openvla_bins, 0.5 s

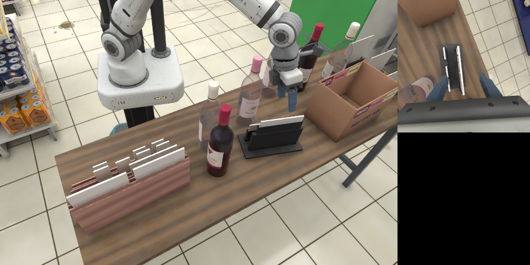R 269 -97 845, 22 72 65, 18 63 -76, 66. Camera 822, 2 -64 -77

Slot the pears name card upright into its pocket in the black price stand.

122 105 105 103 165 96 163
